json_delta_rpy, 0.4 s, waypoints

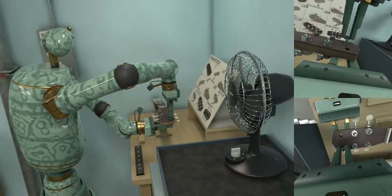R 552 -227 225, -1 -1 -100, 15 99 -1, 12. L 546 -224 171, 97 -23 1, -23 -97 0, 23. Base. Camera 123 -1350 735, 26 91 -33, 95 -30 -9

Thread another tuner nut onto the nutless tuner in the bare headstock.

{"right": {"position": {"x": -0.7, "y": -0.2, "z": -9.1}, "rotation": {"roll": 0.3, "pitch": 0.0, "yaw": -0.3}, "grip": 0.00}, "left": {"position": {"x": 0.2, "y": -0.2, "z": 2.1}, "rotation": {"roll": 0.0, "pitch": -0.4, "yaw": 0.0}, "grip": 0.00}, "base": {"forward": -0.3, "left": -0.2, "turn_left": 0.0}}
